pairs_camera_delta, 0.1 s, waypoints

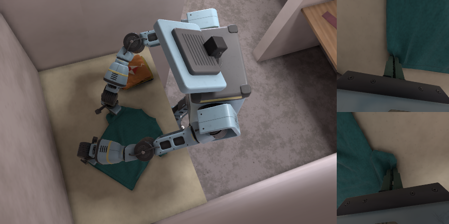R -331 1 1747, -11 37 92, -79 -59 15, 5. L -425 263 1630, -10 36 93, 83 55 -12, 3. Base. Camera 1670, 11 -36 -93

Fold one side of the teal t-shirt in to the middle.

R: position x=-9 y=-4 z=-10 rotation rx=+0.0 ry=+0.1 rz=-0.4 grip=-5 | L: position x=+1 y=+0 z=-6 rotation rx=+0.1 ry=-0.2 rz=+0.5 grip=-2
